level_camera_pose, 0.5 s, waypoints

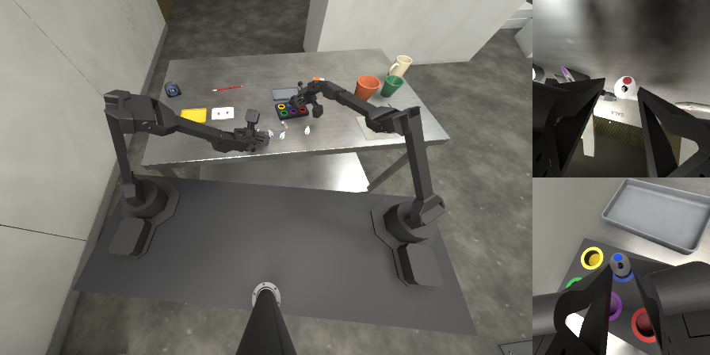R 129 596 752, -48 74 47, 68 -2 73, 21. L -41 620 571, 23 57 79, -96 -2 29, 40. Camera 638, 0 88 48, 100 0 0
R532649438452574547568498573021 L490655393523557579404498529040

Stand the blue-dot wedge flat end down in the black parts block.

R532649438451573547567497574011 L490655393522557579404498528040
